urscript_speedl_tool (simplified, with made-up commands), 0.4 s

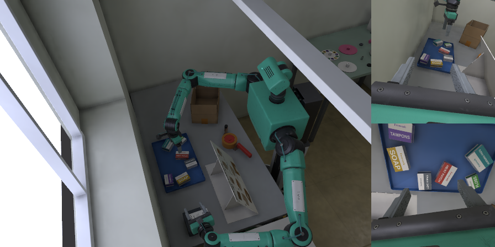R -181 1413 1057, 1 100 2, -51 -1 86, 92. L -71 1305 593, -38 26 89, 92 1 39, 70. Base. Camera 1635, -6 75 66, 100 8 0

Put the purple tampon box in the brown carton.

right: speedl(in_tool([0.203, -0.147, 0.168, 0.01, 0.01, 0.58]), a=5)
right: rq_move(43)
left: speedl(in_tool([0.000, 0.000, -0.001, 0.00, 0.00, 0.00]), a=5)
left: rq_move(93)
set_base([0.000, 0.000, 0.000])
